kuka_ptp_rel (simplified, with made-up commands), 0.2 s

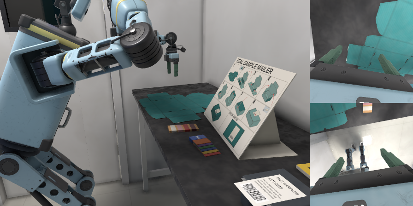R joints 130 38 -57 125 -57 115 -83, 326 -166 1129, 0 0 -100, 0 -100 0, 110. L joints 123 25 -87 47 -90 95 -158, 677 276 967, 1 -1 -100, 1 -100 1, 110. Torso joints 387. Base. Camera 186 -1105 1235, 25 92 -30, 96 -27 -5

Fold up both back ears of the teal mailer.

R: PTP_REL {A1 2.37, A2 1.32, A3 -11.30, A4 -5.71, A5 -7.41, A6 -5.31, A7 -10.72}
R: GRIP(80.0)
L: PTP_REL {A1 -0.18, A2 -0.15, A3 -0.05, A4 -0.35, A5 -0.01, A6 -0.11, A7 -0.20}
SET_torso({t1 0.9})
